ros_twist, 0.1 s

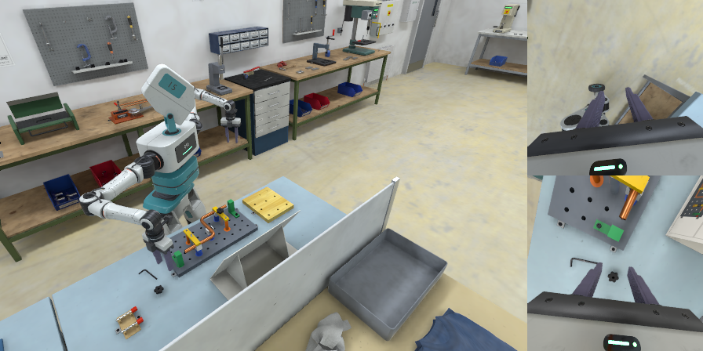R 330 -565 118, 0 1 -100, 97 -24 0, 60. L 201 470 183, 0 0 -100, 98 17 0, 50. Base. Camera 1021 -1233 1147, -27 78 -56, 95 32 -2

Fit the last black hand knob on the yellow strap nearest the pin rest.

right_twist: {linear: {x: -0.035, y: -0.178, z: -0.153}, angular: {x: -0.02, y: 0.02, z: 1.12}}
right_gripper: {position: 0.060}
left_twist: {linear: {x: 0.000, y: 0.000, z: 0.000}, angular: {x: 0.00, y: 0.00, z: 0.00}}
left_gripper: {position: 0.050}
cmd_vel: {linear: {x: 0.000, y: 0.000}, angular: {z: 0.00}}
